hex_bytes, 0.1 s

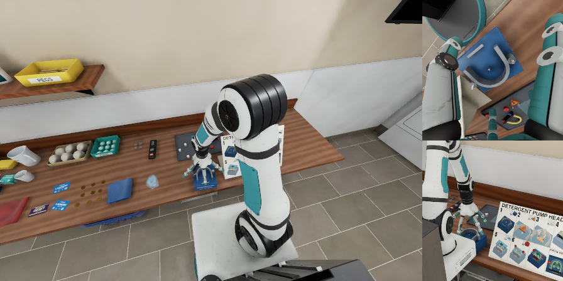R -46 747 414, 0 100 0, -16 0 99, 158, tips 0 -90 146, 112 -36 130, 52 73 147, -53 73 146, -111 -36 131. Base. Camera 881, 0 76 65, 100 0 0

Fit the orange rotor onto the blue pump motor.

84888C7EB8017FF83D0FC8008278018008008007E87DA80181E7DA801800800800800800800
